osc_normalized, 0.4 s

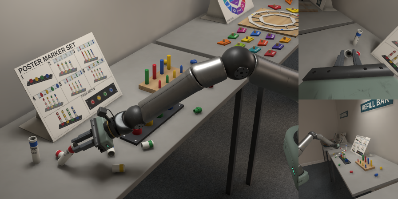R 865 143 871, 89 14 -43, 29 -91 30, 24. Base. Camera 529 1259 1712, 7 -86 -51, -100 -7 -1

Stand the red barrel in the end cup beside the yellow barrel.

[0.045, 0.064, 0.049, 0.000, 0.000, 0.000, 1.00, 0.000, 0.000, 0.000]
